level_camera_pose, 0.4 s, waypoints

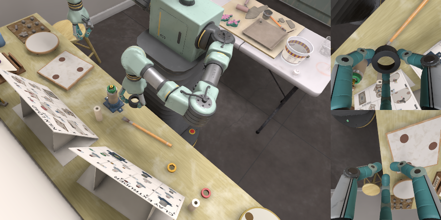R -328 795 949, 0 100 0, -98 0 -22, 20, tips 0 -18 146, 16 9 147, -16 9 147. L -47 820 592, 1 100 -1, 62 -1 -78, 49, tips 0 33 146, 28 -16 146, -28 -16 146. Base. Camera 989, 8 83 56, 99 -10 0
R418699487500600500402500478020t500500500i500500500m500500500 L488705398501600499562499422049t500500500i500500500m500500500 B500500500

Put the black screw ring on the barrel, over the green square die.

Ri500499500m501501500 L467702415501600500575499433034t500489497i487508496m513509495
